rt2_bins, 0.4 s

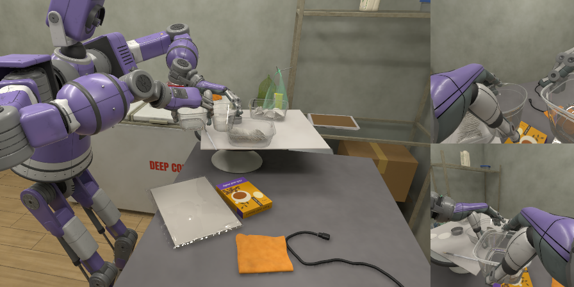R 440 -41 317, 1 60 -80, 89 36 29, 83, tips 15 -4 125, 21 99 126, 4 89 126, -13 91 122. L 518 51 279, 37 -45 -81, -93 -13 -36, 85, tips 15 5 125, 21 -103 125, 3 -89 126, -12 -89 121. Camera 666 -837 627, -17 88 -44, 98 20 1

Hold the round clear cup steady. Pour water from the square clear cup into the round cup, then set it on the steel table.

0 124 82 135 120 130 117 75 128 128 128 128 128 128 128 128 128 128 128 128 103 82 128 127 124 138 74 127 128 127 128 128 128 128 128 128 128 128 128
